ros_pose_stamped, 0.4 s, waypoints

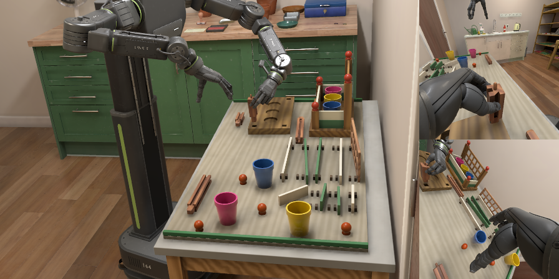R 482 -280 319, 0 0 -100, 77 64 0, 81, tips 13 -10 103, 18 89 104, 3 90 105, -11 90 102, -24 88 86. L 413 116 137, -54 -32 -78, -37 92 -13, 20, tips 15 -21 105, 18 -55 107, 3 -54 107, -8 -33 55, -18 -33 50. Base. Camera 1327 -1600 910, -50 75 -43, 85 51 -10
right_pose: {position: {x: 0.4817, y: -0.2799, z: 0.3192}, orientation: {x: -0.423, y: -0.906, z: -0.002, w: 0.001}}
right_gripper: {position: 0.0806}
right_thumb: {thumb_x: 0.0125, thumb_y: -0.0104, thumb_z: 0.1033}
right_index: {index_x: 0.0177, index_y: 0.0890, index_z: 0.1043}
right_middle: {middle_x: 0.0033, middle_y: 0.0896, middle_z: 0.1053}
right_ring: {ring_x: -0.0105, ring_y: 0.0899, ring_z: 0.1022}
right_little: {little_x: -0.0237, little_y: 0.0879, little_z: 0.0858}
left_pose: {position: {x: 0.4131, y: 0.1157, z: 0.1371}, orientation: {x: 0.158, y: -0.929, z: 0.121, w: 0.312}}
left_gripper: {position: 0.0204}
left_thumb: {thumb_x: 0.0146, thumb_y: -0.0214, thumb_z: 0.1054}
left_index: {index_x: 0.0183, index_y: -0.0546, index_z: 0.1071}
left_middle: {middle_x: 0.0033, middle_y: -0.0542, middle_z: 0.1073}
left_ring: {ring_x: -0.0082, ring_y: -0.0333, ring_z: 0.0549}
left_little: {little_x: -0.0181, little_y: -0.0328, little_z: 0.0501}
base: {forward: 0.0000, left: 0.0000, turn_left: 0.000}

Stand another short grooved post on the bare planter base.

right_pose: {position: {x: 0.4814, y: -0.2796, z: 0.3193}, orientation: {x: -0.423, y: -0.906, z: -0.002, w: 0.001}}
left_pose: {position: {x: 0.4180, y: 0.1084, z: 0.1321}, orientation: {x: 0.177, y: -0.918, z: 0.133, w: 0.328}}
left_gripper: {position: 0.0060}
left_thumb: {thumb_x: 0.0140, thumb_y: -0.0405, thumb_z: 0.0998}
left_index: {index_x: 0.0172, index_y: -0.0462, index_z: 0.1047}
left_middle: {middle_x: 0.0038, middle_y: -0.0424, middle_z: 0.1023}
left_ring: {ring_x: -0.0083, ring_y: -0.0333, ring_z: 0.0558}
left_little: {little_x: -0.0176, little_y: -0.0328, little_z: 0.0509}
